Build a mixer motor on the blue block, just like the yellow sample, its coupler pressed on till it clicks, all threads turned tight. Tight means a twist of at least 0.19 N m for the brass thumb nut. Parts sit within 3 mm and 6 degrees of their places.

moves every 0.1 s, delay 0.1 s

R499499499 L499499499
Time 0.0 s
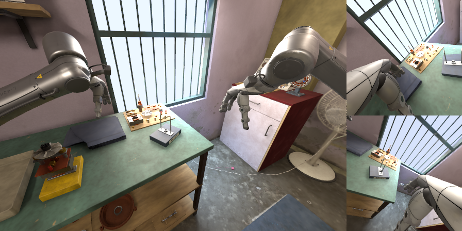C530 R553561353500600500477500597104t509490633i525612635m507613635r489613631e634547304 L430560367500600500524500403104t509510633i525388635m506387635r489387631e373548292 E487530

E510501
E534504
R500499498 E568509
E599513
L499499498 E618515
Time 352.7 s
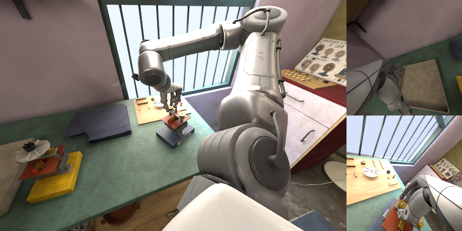C539 R496586374501600502542498591025t515530634i526571636m507571635r489544565e571517360 L350556280500600500581500441104t509510633i525388635m506387635r489387631e362545185 E446538

R501499499500452501500r500500504
R501499499501455501500e552543473
R502499499501472501500r500500501
R501499499500489501500r500500501
hold
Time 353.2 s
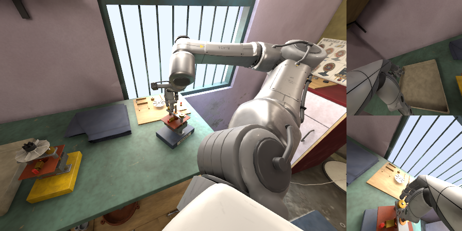C539 R496585374500600503476497597025t515530634i526571636m507571635r489543571e589531351 L349555280500600500581500441104t509510633i525388635m506387635r489387631e361545185 E446538

hold
hold
hold
R501499498500501501500t501504500i499495500m500497501
R500500499500503500500t501505500i499494500m500496501
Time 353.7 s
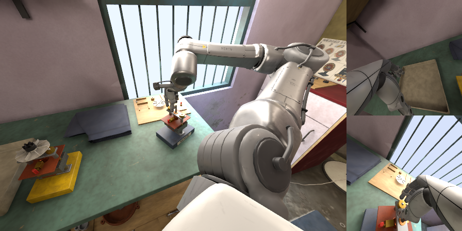C539 R496585374500600502474498597025t515530634i526571636m507571635r489543571e591532350 L349556280500600500581500441104t509510633i525388635m506387635r489387631e362545185 E446538

R500500499500509500500t501505500i500493500m500495500
R500500498500516500500t500501499i500497499m500499499
R499500498500529500500t501507498i499495498m500497498r500500499
R499499498500541499500t501514496i498493497m500494497r500500497
R499499499500547499500t502517495i498491497m500493497e439458524
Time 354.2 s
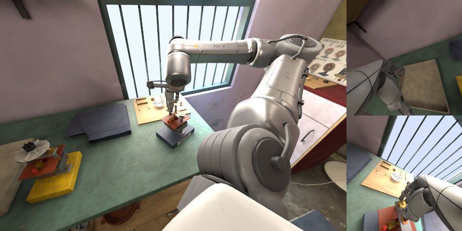C539 R496586374499600502500498600017t516534634i526567636m507567635r489543571e583525354 L349555280500600500581500441104t509510633i525388635m506387635r489387631e361545185 E446538

R499499499500548499500t501517495r500500497
R500498499500549499500t501517495i498491497r500500497
R500498499500549499500t501517495r500500497
R500498500500549499500t501516495r500500497e460489510
R500498500500548499500t501516494r500501497
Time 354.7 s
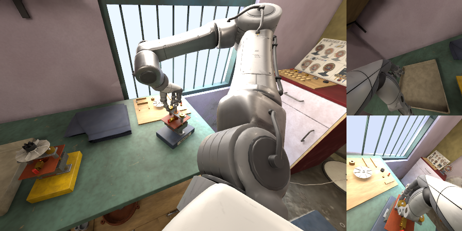C539 R496586374501600501577499564015t516535634i526566635m507566634r489543566e557510364 L349556280500600500581500441104t509510633i525388635m506387635r489387631e362545185 E446538

R500499500500548499500t501517494r500501497
R500499500500545500500t501517494i499491497r500501497e484502505
R501498500500529500500t501516495r500501498
Rt501516495
Rt501517495r500502499
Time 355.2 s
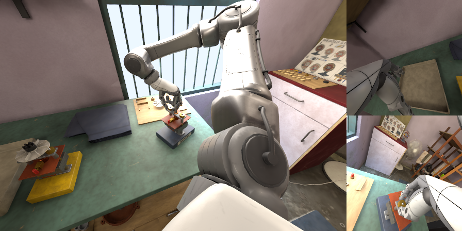C539 R496586374503600500600497491015t516535634i526566635m507566634r489545561e547510366 L350556279500600500581500441104t509510633i525388635m506387635r489387631e362545184 E446538

Rt501517494
Rt501513496i499493498m500496499
Rt500504499i500498500m500499500r500499500
R501498499500498501500t500499500i500501500m500501500r500499501
R501498499500492501500
R500497499500484500500i500501500
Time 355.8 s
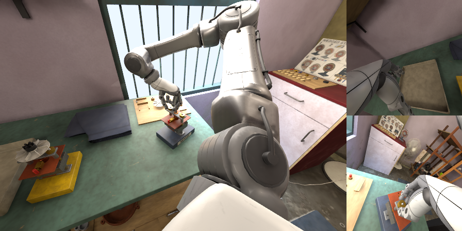C539 R496586374502600500600498496018t516532634i526567635m507567635r489546561e548510366 L350556279500600500581500441104t509510633i525388635m506387635r489387631e362545185 E446538

R500497499500470500500t500500499i500501500m500501500
R500498498500459500500t500499500i500502500m500502500
R501499498500453500500i500502500m500502500e516498494
R501499498500452500500t500499500m500502499
R501498498501452500500i500501500m500501500r500499503
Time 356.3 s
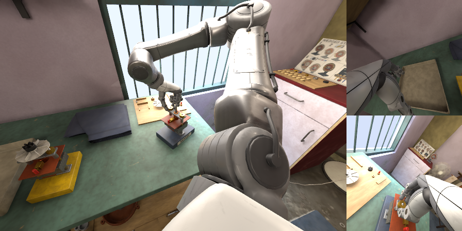C539 R496586374502600501583498556022t515531634i526569636m507569635r489546561e553509364 L350556280500600500581500441104t509510633i525388635m506387635r489387631e362545185 E446538

R502499498501452500500i499501500r500499506
R502499498500452501500m500501501r500498507
R502499499500452501500r500499506
R501499499500452501500
R501499499501455501500r500500502e552543473
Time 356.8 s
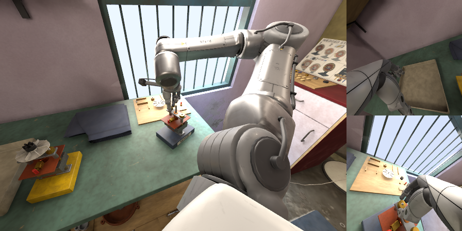C539 R496586374501600501499499600023t515531634i525570636m507570635r489544570e582524355 L349556280500600500581500441104t509510633i525388635m506387635r489387631e362545185 E446538

R501499499501472501500
Rr500500501
R500499499
R500499499500500501500
hold
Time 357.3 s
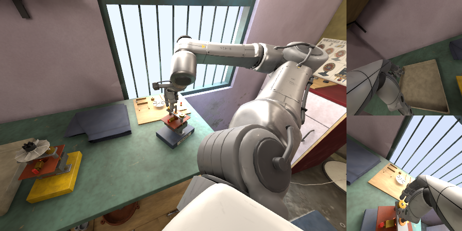C539 R496585374500600502475498597023t515531634i525570636m507570635r489544571e590532350 L349556280500600500581500441104t509510633i525388635m506387635r489387631e362545185 E446538

hold
R501499498500501500500i500498500m500498500
R500500498500503500500t500503501i500495500m500495500
R499500498500508500500i500494500
R499499498500516500500t501504500i500499500m500495500
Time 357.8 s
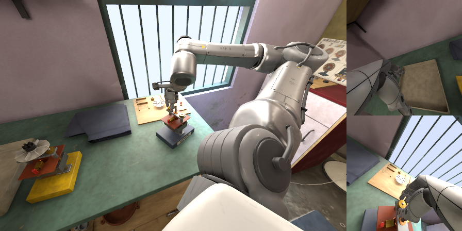C539 R496586374499600502478498597019t516532634i526568636m507567635r489544571e590532350 L349555280500600500581500441104t509510633i525388635m506387635r489387631e362545185 E446538

R500499498499529500500t500502499i500498499m500499499
R500499498499541500500t501508497i499495498m500496498r500500499
R499499498500547499500t501514496i499491498m499493497r500500497e439457524
R499498498500549499500t502518495i498490497m499491497
R499498499501549499500t501516495r500500497
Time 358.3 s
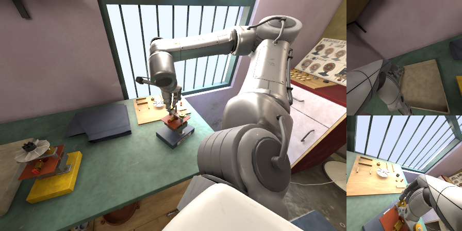C539 R496586374500600501541499591015t516535634i526566636m507566635r489544569e572517359 L349556280500600500581500441104t509510633i525388635m506387635r489387631e362545185 E446538

R500498499500549499500t501516495r500500497
R500498499500549499500t501516495r500500497e460489510
R500498499499549499500t501516495r500500497
R500498499499548499500t501517495r500501497
R500498499500544500500t501516495m500492496r500501497e484500504
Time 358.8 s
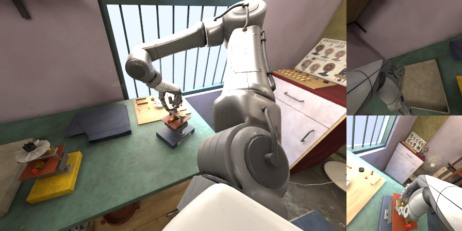C539 R496586374502600500597498524015t516535634i526566636m506566635r489544565e551509365 L350556279500600500581500441104t509510633i525388635m506387635r489387631e362545185 E446538

R500498498500528500500t501516495r500501497
R500498498t501516495
Rt501516495r500501498
Rt501517495
Rt500512496i499493498m500494497
Rt500504499i500498499m500498499r500500501
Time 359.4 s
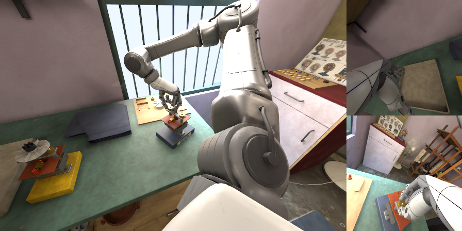C539 R496586374502600500600498491015t516535634i526566636m507566635r489546560e547509366 L350556279500600500581500441104t509510633i525388635m506387635r489387631e362545184 E446538

R500498498500498500500t500499500i500501500m500501500r500499501
R500497498500492500500
R501497498500484500500t500499500i499500500
R501498498501471500500t500499500i499500500m500501500
R501498498501459500500t500497500i500502500m500503500
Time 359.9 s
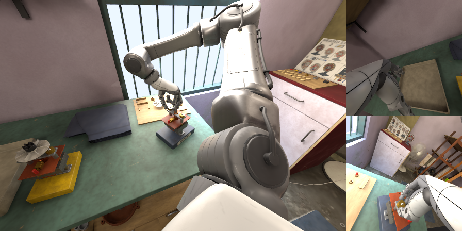C539 R496586374502600500600498508019t516533634i526568636m507567635r489545561e548509366 L350556279500600500581500441104t509510633i525388635m506387635r489387631e362545185 E446538

R500498498500453500500i500503500
R501499499500452500500t500499500
R501499499501452500500r500499503e532507491
R501498499501452501500r500499506
R501498498500452501500r500499506
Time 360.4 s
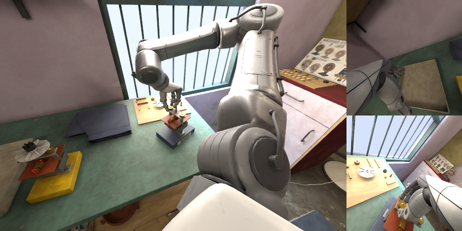C539 R496585374501600501551498586024t515531634i526571636m507570635r489544564e565513361 L350555280500600500581500441104t509510633i525388635m506387635r489387631e362545185 E446538

R502499498500452500500r500500506
R502500499501452500500r500500504
R502499500501455501500r500500503
R502498500501471502500e533531480
R501499499
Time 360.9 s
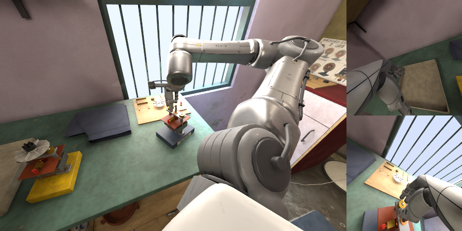C539 R496585374500600502476498597024t515531634i526571636m507570635r489544571e589531351 L349555280500600500581500441104t509510633i525388635m506387635r489387631e361545185 E446538

R499499498500498501500
hold
R501499499
Rt500502500i500497500m500498500
R501500499500501500500t501505500i500493500m500495500
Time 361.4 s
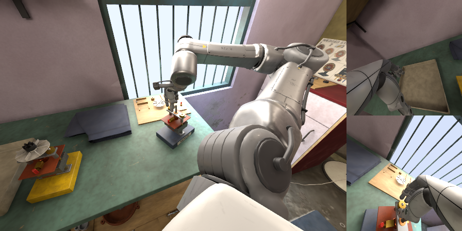C539 R496585374499600502474498597023t515531634i526570636m507570635r489544571e591532350 L349556280500600500581500441104t509510633i525388635m506387635r489387631e362545185 E446538

R500500499500503500500m500495500
R500500498500509500500t500502500i500498499m500495500
R500500498500516500500t500506498i499496498m500498498r500500499
R499500498500529500500t501513496i499493497m500496497r500500497
R499499498500541500500t502517494i498490497m500493496
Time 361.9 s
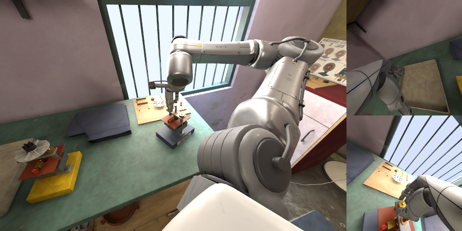C539 R496586374499600502500498600016t516534634i526566635m507566635r489544570e583525355 L349555280500600500581500441104t509510633i525388635m506387635r489387631e361545185 E446538

R499499498500547499500t501516494r500500497e439457524
R499498499500549499500t501516495r500500497
R499498499500549499500t501515495r500500497
R499498499500548499500t501516495r500500497
R499498499500548499500t501516495r500501497e460488509
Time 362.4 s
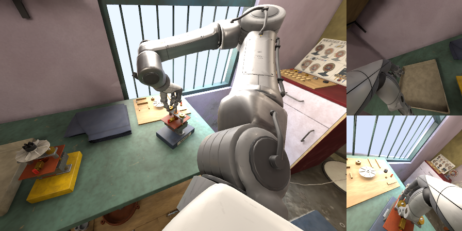C539 R496586374501600501571499571015t516535634i526566635m507566635r489544565e561512362 L349556280500600500581500441104t509510633i525388635m506387635r489387631e362545185 E446538

R500498499500549499500t501516495r500501497
R500498499500549500500t501516495r500501497
R500498499499545500500t501516495r500501498e484502505
R500498499499529500500t501516495
Rt501516495r500502499
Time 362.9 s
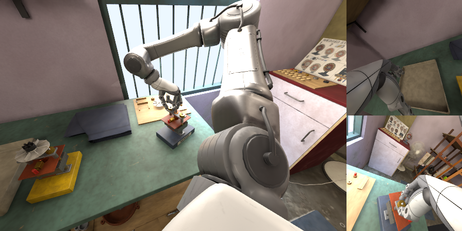C539 R496586374502600500600498494015t516535634i526566635m507566635r489545561e548509366 L350555279500600500581500441104t509510633i525388635m506387635r489387631e362545184 E446538

Rt501513496i499492497m499495498
Rt500510497i499493498m499496499
Rt500510497
Rt500510497
Rt500511497
R500498499t500511497
Rt500511497
Rt500511497
Rt500511497
R500498498t500511497
Rt500505499i499496499m500498499
Rt500499500i500499500m500499500
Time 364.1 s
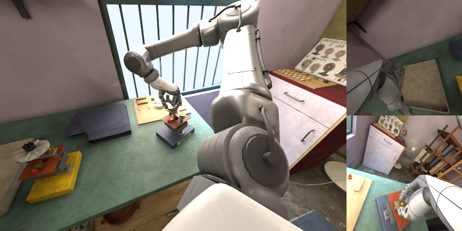C539 R496586374502600499600498491015t516535634i526567636m506566635r489547560e547510366 L350555280500600500581500441104t509510633i525388635m506387635r489387631e362545185 E446538

R500497499501495500500i500501500m500501500
R500497498501489500500
R500497498500478500500t500499500i500501500m500501500
R500498498500464500500i500501500m500501500
R500499499500455500500t500498500i500502500m500503500e512496495
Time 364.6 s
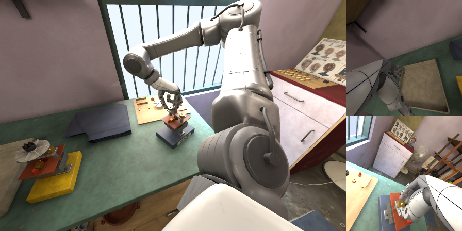C539 R496585374502600500599498515019t516533634i526569636m506568636r489547560e548509366 L350555280500600500581500441104t509510633i525388635m506387635r489387631e362545185 E446538

R501499498501452500500t500499500
R501498498501452500500
R501499498500452500500r500499502
R501499499500452500500t500499500r500498506
R502499499501452501500i499500499r500497507
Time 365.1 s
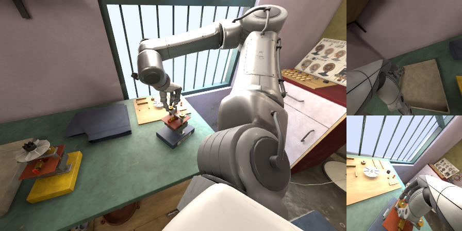C539 R495585374501600501551498586023t515532634i526571636m506570636r489546562e562512362 L350556280500600500581500441104t509510633i525388635m506387635r489387631e362545185 E446538

R502499499501452501500r500499505
R502499499500452501500m501500500r500499504e556545474
R502499499500463501500r500499503
R501499499501482501500r500499503
R500499499500495501500
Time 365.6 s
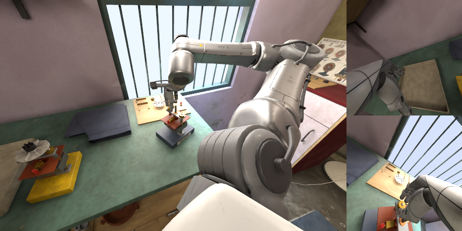C539 R495585374500600503475498597023t515531634i525571635m507570636r489543570e589532351 L349555280500600500581500441104t509510633i525388635m506387635r489387631e361545185 E446538

hold
hold
hold
hold
hold
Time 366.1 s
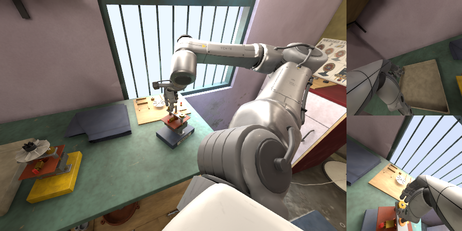C539 R496585374499600502474498597023t515531634i525571635m507570636r489543571e590532350 L349556280500600500581500441104t509510633i525388635m506387635r489387631e362545185 E446538

R500500498
hold
R501500499
R501499499
hold
Rt500501500m500498499
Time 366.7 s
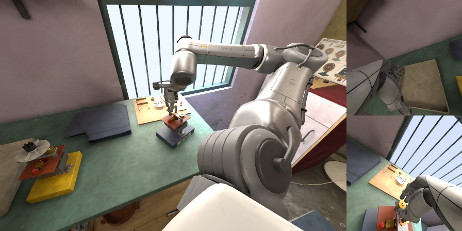C539 R496585374499600502475498597023t515531634i525571635m507570636r489543571e590532350 L349556280500600500581500441104t509510633i525388635m506387635r489387631e362545185 E446538

R500499499500501500500t501504500i500496500m500494499
R500500499500503500500m500495500
R500500498500508500500t501504500i500496500m500499500
R500500498500515500500t500499500i500496500m500502500
R500500498500529500500t500501500i500501500m500498499
R499499499500542499500t501507498i499498499m499494498r500500499
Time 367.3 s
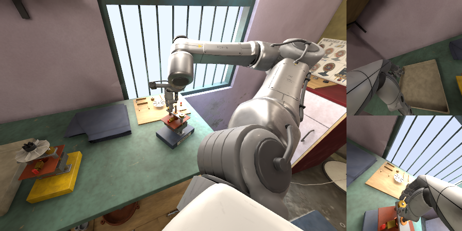C539 R496586374499600502487498599018t516533634i526567635m507568635r489543571e587529352 L349556280500600500581500441104t509510633i525388635m506387635r489387631e361545185 E446538

R499499498500547499500t501514496i499495498m499492497r500500497
R499499498500548499500t501517495i499492498m499491497e440464519
R500498499500548499500t501516495r500500497
R500498499500549499500t501515496m500491497r500500497
R499499499500549499500t501515495r500500497e459489509
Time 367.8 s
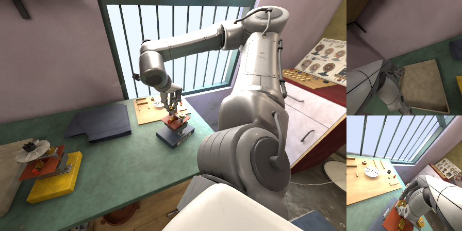C539 R496586374500600501570499571015t516535634i526567635m506566635r489543567e556510364 L349556280500600500581500441104t509510633i525388635m506387635r489387631e362545185 E446538

R500498499500548499500t501515495r500500497
R500498499500548499500t501515495i498492497r500501497
R500499499499545500500t500515495r500501497e484502505
R500498499499529500500t500515495
Rt500514495r500501498
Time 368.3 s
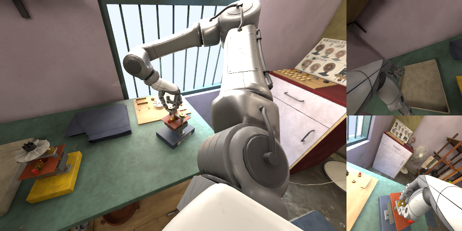C539 R496586374502600500600498500015t516536634i526567635m507566635r489544563e547509366 L350555279500600500581500441104t509510633i525388635m506387635r489387631e362545184 E446538

Rt500515495
Rt500515495r500501499
Rt500511496i499494498m500494497
Rt500504499i500498499m500498499
R500498498501498500500t500499500i500501500m500501500r500499500
R500497498501492500500
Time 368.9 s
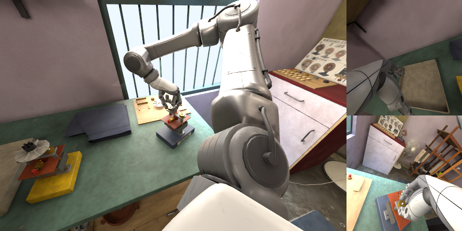C539 R495586374502600499600498491016t516535634i526567635m507567635r489545561e547509366 L350555279500600500581500441104t509510633i525388635m506387635r489387631e362545184 E446538

R500497498500484500500t500499500i500501500m500501500
R501498498500470500500t500499500
R501499498500458500500t500498500i500501500m500502500
R500498498500453500500e517498495
R501498498500452500500m500501500
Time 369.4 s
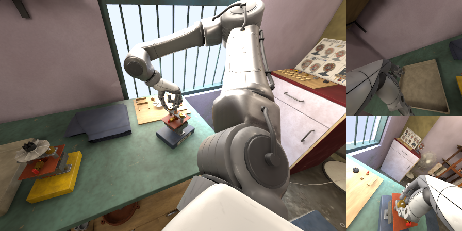C539 R496585374502600500595498533020t516533634i526569635m507568636r489544561e550509365 L350555280500600500581500441104t509510633i525388635m506387635r489387631e362545185 E446538

R501498499501452501500
R501499499501452501500r500500502
R502499499500452500500
R502499499500452500500i500499500r500500501
R501499499501452501500m500501500r500500501
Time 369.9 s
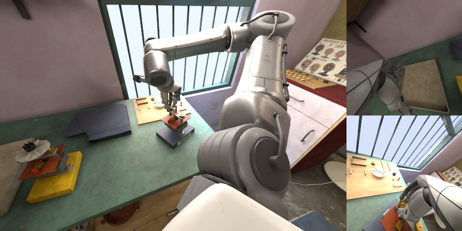C539 R496585374501600501526499597022t516532634i526570635m507570636r489544563e576520358 L349556280500600500581500441104t509510633i525388635m506387635r489387631e362545185 E446538

R502499499501455501500t500499500i499500500r500499504e551546474
R502499499501472501500i500501500r500499506
R500499499500490502500r500499506
Rr500500504
R500499499500500501500r500500503
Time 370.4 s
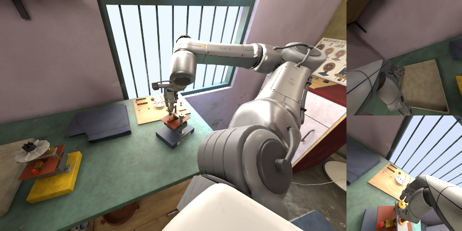C539 R495585374500600502475498597023t515531634i526570635m507571636r489543569e590533351 L349555280500600500581500441104t509510633i525388635m506387635r489387631e361545185 E446538

R501499498
Ri500499500m500498500
R501499499500501500500t501503501i500495500m500494500
R500500499500503500500
R499500499500508500500t501504500i500495500m500495499
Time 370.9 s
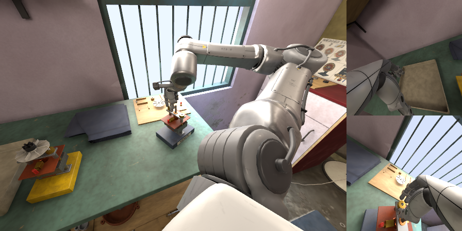C539 R496585374499600502475498597021t515532634i526569635m507568636r489543571e590533350 L349555280500600500581500441104t509510633i525388635m506387635r489387631e361545185 E446538

R500500498500516500500i500499500m500498499
R500500498500529500500t501510497i499497499m500495498r500500498
R499500498499541499500t501516495i498494498m500492497r500500497
R499499498500548499500t501517494i498492497m500491496r500500497
R499499498500549499500t501516495r500500497e439463519
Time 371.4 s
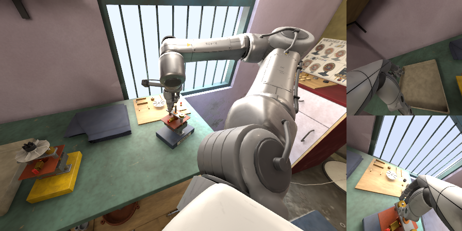C539 R496586374499600502516499599016t516534634i526566636m507566636r489543569e577521357 L349555280500600500581500441104t509510633i525388635m506387635r489387631e361545185 E446538

R499499499500549499500t501515495m499491496r500500497
R500498499500549499500t501515495r500500497
R499499499500548499500t501515495r500500497e460489509
R500499499500548499500t501515495r500501497
R500498499500549500500t501515495r500501497
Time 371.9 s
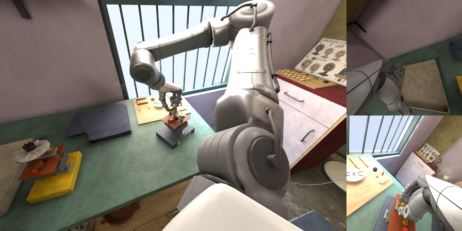C539 R496586374502600501591498542015t516535634i525566635m506566635r489543564e550508365 L350555280500600500581500441104t509510633i525388635m506387635r489387631e362545185 E446538

R500498499499545500500t501515495e484502505
R500499498499528500500t501515495r500501498
R500499498500511500500t500515495
R500498498t500512496i499493498m500493497r500502499
Rt500510497i499494498
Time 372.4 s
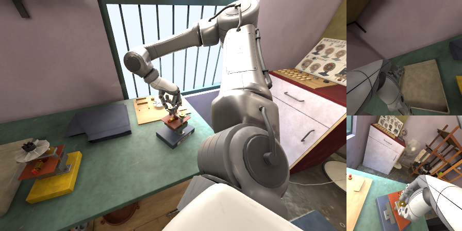C539 R496586374502600500600498490015t516535634i525566635m506566635r489545561e547509366 L350555279500600500581500441104t509510633i525388635m506387635r489387631e362545184 E446538

R500498498500499500500t500508498i499495499m500495498
Rt500503499i500498499m500498499r500499500
R500498498500497500500t500501500i500501500m500501500
R500498498500492500500t500499500
R500497498500484500500m500501500
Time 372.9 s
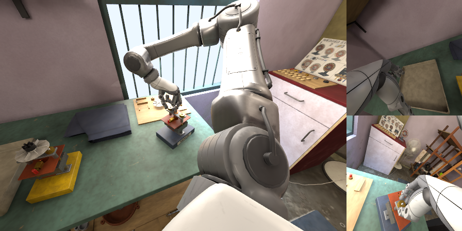C539 R496585374502600500600498496018t516534634i526568636m506567636r489545561e547509366 L350555279500600500581500441104t509510633i525388635m506387635r489387631e362545185 E446538

R500498498500470500500t500499500i500501500
R501499498500459500500t500498500i500501500m500502500e509496496
R501498498501453500500i499501500
R501498498501452500500t500499500
R501499499500452500500r500500501
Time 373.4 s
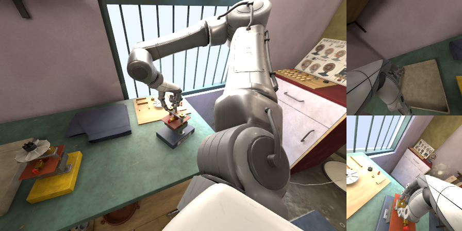C539 R496585374502600501583498556022t515532634i525570636m506569636r489545561e552509364 L350556280500600500581500441104t509510633i525388635m506387635r489387631e362545185 E446538

R501499499500452501500
R501499499500452501500
R502499499501452501500i501500500m500501500r500499503
R502499499501452501500r500499503
R502499499501455501500r500499505e551546474
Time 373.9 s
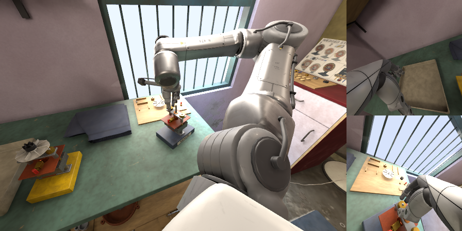C539 R496585374501600502500498600022t515532634i526570636m506570636r489544564e582524355 L349555280500600500581500441104t509510633i525388635m506387635r489387631e362545185 E446538

R502499499501471501500t500499500r500499505
Rr500499505
Rr500500504
hold
Rt500501501i500497500m500497500r500500502
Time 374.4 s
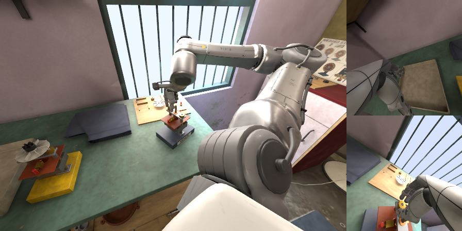C539 R496585374500600502475498597023t515531634i526570636m506571636r489543570e590533350 L349556280500600500581500441104t509510633i525388635m506387635r489387631e362545185 E446538

R501499499500501500500t501504501i500494500m500494500
R501500499500503500500t501505500i500494499
R500500499500508500500t501506500i500498500m500495500
R500500498500515500500t501507498i499496499m500497498r500500499
R499500498500529500500t501514496i498493498m500494497r500500497
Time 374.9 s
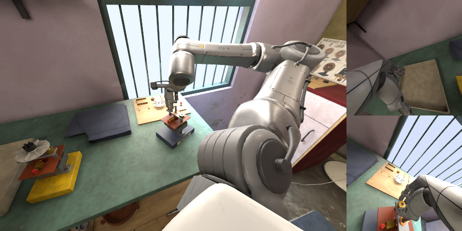C539 R496585374499600502483498599017t516533635i526566636m506566636r490543572e589531351 L349556280500600500581500441104t509510633i525388635m506387635r489387631e362545185 E446538

R499500498500541500500t502518494i498491497m500492496
R499499498500547499500t501517494m500492496r500500497
R499499499500549499500t502518494i498490497m500490496r500500497e439462519
R499499499500549499500t501518494r500500497
R500498499500549499500t501517495r500500497
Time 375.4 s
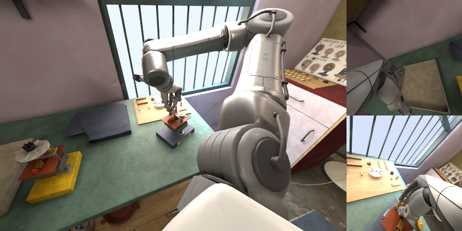C539 R496586374500600502564498577015t516535634i526566636m507566636r490543566e560511362 L349556280500600500581500441104t509510633i525388635m506387635r489387631e362545185 E446538

R500499499499549499500t501518495r500500497
R499499499499548499500t501518495r500501497e468494507
R499499499500548500500t501518494r500501497
R500499498500545500500t501518494
R500499498500529500500t501517495r500501498
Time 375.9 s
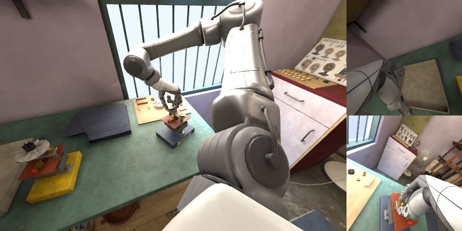C539 R496585374502600501600498508015t516535635i526566636m507566636r490544562e548508365 L350555280500600500581500441104t509510633i525388635m506387635r489387631e362545185 E446538

R500499499500511500500t501517495
R500499498t501516495r499502499
Rt501516495
Rt501512496i499492498m499493497r500501500
Rt500504499i500497499m500498499r501499500
R500498498499498500500t500499500i500501500m500501500
